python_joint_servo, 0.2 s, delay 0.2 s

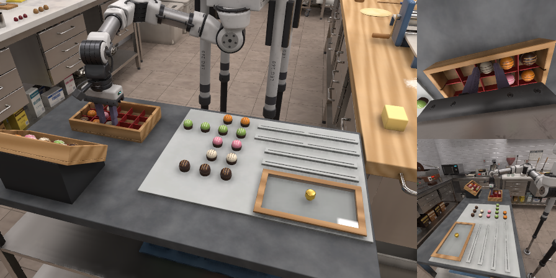R joints 75 107 -95 96 -74 84 14, 712 -242 43, -1 -1 -100, 9 -100 1, 32. Torso joints 614. Base. Camera 1403 371 603, -75 -30 -59, -37 93 0
arm.servo_j([1.310, 1.865, -1.658, 1.670, -1.290, 1.470, 0.239])
arm.gripper.move(0.032)
torso.move(0.614)
base.move(0.000, 0.000, 0.000)

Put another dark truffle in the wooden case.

arm.servo_j([1.276, 1.899, -1.609, 1.666, -1.252, 1.515, 0.185])
